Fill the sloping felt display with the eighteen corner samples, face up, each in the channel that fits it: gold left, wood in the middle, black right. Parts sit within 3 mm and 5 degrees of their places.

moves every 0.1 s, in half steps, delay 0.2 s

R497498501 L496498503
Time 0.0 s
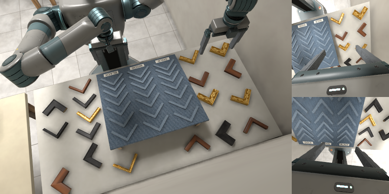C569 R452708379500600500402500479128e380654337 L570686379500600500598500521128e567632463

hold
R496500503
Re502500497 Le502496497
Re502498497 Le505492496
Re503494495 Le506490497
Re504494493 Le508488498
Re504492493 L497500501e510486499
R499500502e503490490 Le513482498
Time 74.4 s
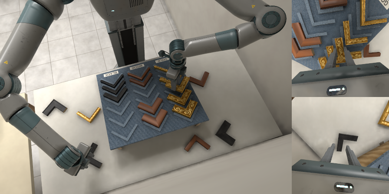C569 R421758264500600501543499590047e369654322 L528744359507598481547514587028e603649381

hold
hold
hold
hold
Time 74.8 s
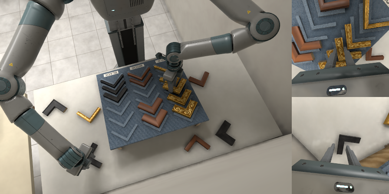C569 R421762265500600500543500590047e370655322 L527748360506598480548515587028e602652381

hold
hold
R505496503 L505500503
hold
R505496503 L505500503
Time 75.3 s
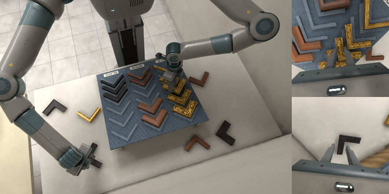C569 R421762264500600500543500590047e370655322 L527748359506598480548514587028e602652381

hold
hold
hold
R501518506 L500504500
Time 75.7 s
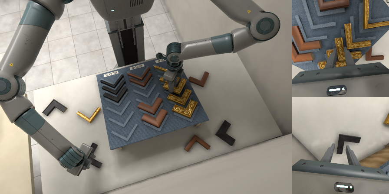C569 R422762265500600500543500590047e371655322 L528748359506598480548514587028e602652381

R503538507 L502510497
R503550507 L501516496
R502546504 L502518497
R503530502500498500500 L501514498
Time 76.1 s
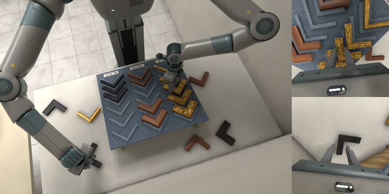C569 R422767265500600500543500590047e372658322 L528749359506598480548514587028e602653381

R501514503
hold
R501498503500500500460 L501500503498500499510
R499498502500500500460 L501500503500500500505
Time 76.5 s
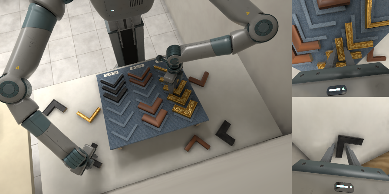C569 R422770265500600500542500591047e374660322 L528751358506598480548514587028e602654381

R501498503500500500460
R501498503500500500490
R501492503500500500490 L501496503
R501470503500500500490 L499482504
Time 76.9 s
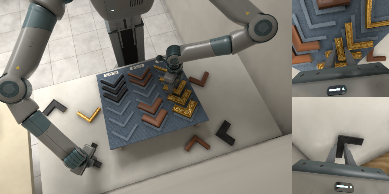C569 R422771265500600500543500591028e374660322 L528751358506598480548514587033e602654381

R501438503 L502464508
R503402509498496499500 L510442514e516456506
R509376518498492499500 L523428520502498501500e529438517
R517364533498482499500 L543428529506498502500
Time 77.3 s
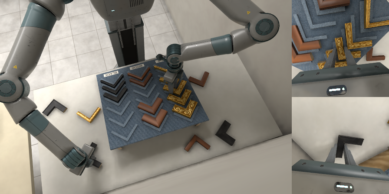C569 R422764265500600500542500591028e371656322 L528747359506598480548514587033e603652382

R525362548497474501500 L562438537509498504514
R533376565497464501500 L578456545512498503500
R540392580496456499500 L588474552514498504500
R543414587496450499500e476450508 L591492554514498504500
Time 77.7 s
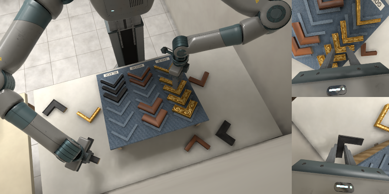C569 R425744271500600498531502595028e363645323 L536737364505599484547512588047e611642390

R544434589496450499500 L593506552514496504500e565478608
R544452592494448501500 L590520553512496503500e555488604
R544466592494448501500 L589532550512496503500e547492599
R544478592494448501500 L584546547512498503500
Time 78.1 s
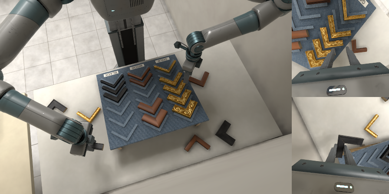C569 R432732284501600494506506600028e359638325 L550737372503600491545507589047e622638406

R545486590494448501500 L578558545512498503500
R545492590493448503500 L567572540
R545498590493448503500 L554580534508498503500e513546552
R545504590493448503500 L537584524e505554532
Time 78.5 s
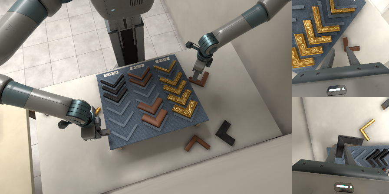C569 R439729298502600491478509597028e359636325 L563745378501600498544502590047e627640420

R544508589493450503500 L523580516
R544512589492450504500 L512568508
R544516589492450504500 L504552505
R543522591492448504500 L501532503
